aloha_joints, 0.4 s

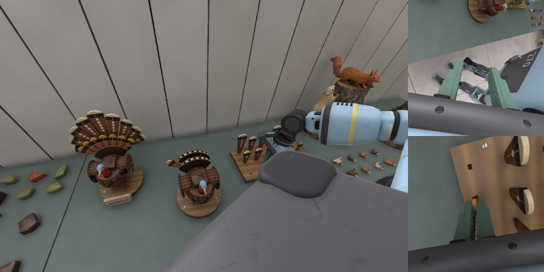R joints 106 105 -108 116 91 -62 -57, 292 -509 74, 9 18 -98, 91 -41 0, 5. L joints 80 73 -21 123 -47 90 13, 329 257 410, 0 -70 -71, -72 -49 48, 37. Torso joints 457. Base. Head -40 42. Camera 147 -54 580, 57 -48 -66, -64 -77 0
[1.388, 1.275, -0.360, 2.146, -0.825, 1.576, 0.229, 0.34, 1.848, 1.831, -1.886, 2.027, 1.593, -1.091, -0.998, 0.05, 0.457, 0.000, 0.000, 0.000, -0.697, 0.725]

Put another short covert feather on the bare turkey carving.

[1.387, 1.276, -0.360, 2.146, -0.824, 1.575, 0.228, 0.34, 1.854, 1.846, -1.846, 2.044, 1.606, -1.135, -0.992, 0.00, 0.457, 0.000, 0.000, 0.000, -0.697, 0.725]
